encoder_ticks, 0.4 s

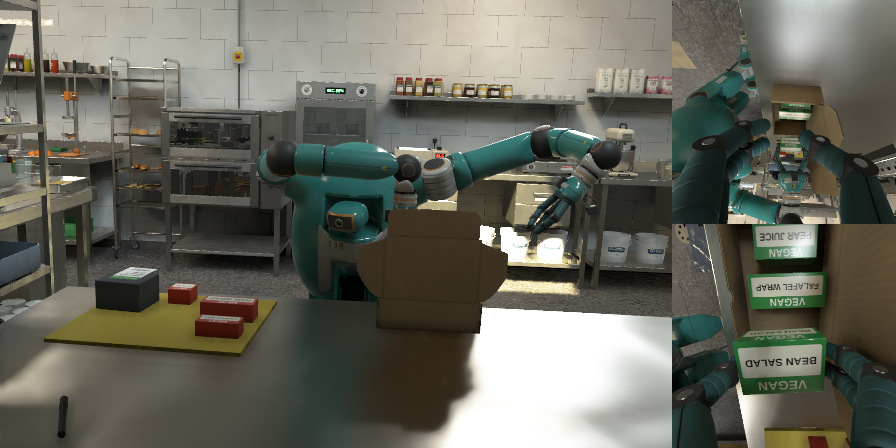R joints 118 18 -77 88 101 -87 94, 368 132 148, -1 -1 -100, 100 2 -1, 78, tips 0 -51 145, 12 45 147, -12 45 147. L joints 82 121 -74 91 -31 92 -10, 328 469 246, -1 -62 -79, 100 0 -1, 30, tips 0 24 146, 12 -23 147, -12 -23 147. Torso joints 451. Base. Camera 1957 76 530, -98 -7 -18, -7 100 3
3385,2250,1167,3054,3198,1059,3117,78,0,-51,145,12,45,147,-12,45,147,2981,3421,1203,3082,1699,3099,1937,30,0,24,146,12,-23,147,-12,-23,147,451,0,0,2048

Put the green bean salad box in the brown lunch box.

3386,2225,1165,3020,3190,1064,3118,64,0,-40,145,12,36,147,-12,36,147,2981,3421,1203,3082,1700,3099,1936,30,0,25,145,12,-23,147,-12,-23,147,451,0,0,2048
